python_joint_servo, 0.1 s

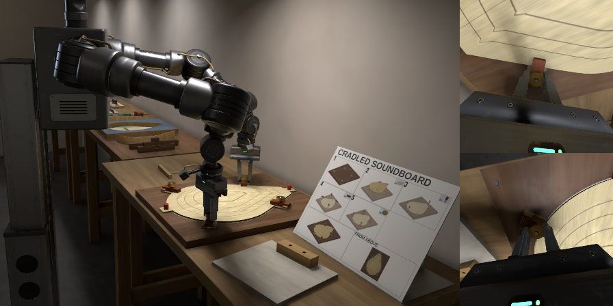R joints 77 27 -108 110 -72 -18 152, 424 -186 59, 0 0 -100, -34 94 0, 27. L joints 87 5 -131 57 -52 18 -139, 625 159 59, 0 0 -100, -95 32 0, 27. Torso joints 920. Base. Camera 164 -1447 593, 23 94 -26, 97 -23 4
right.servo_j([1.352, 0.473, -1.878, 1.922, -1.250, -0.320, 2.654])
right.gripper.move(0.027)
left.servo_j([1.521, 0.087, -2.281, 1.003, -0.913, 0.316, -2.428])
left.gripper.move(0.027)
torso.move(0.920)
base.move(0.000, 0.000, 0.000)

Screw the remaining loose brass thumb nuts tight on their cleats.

right.servo_j([1.355, 0.475, -1.877, 1.930, -1.253, -0.320, 2.660])
right.gripper.move(0.000)
left.servo_j([1.524, 0.090, -2.278, 1.011, -0.916, 0.314, -2.424])
left.gripper.move(0.000)
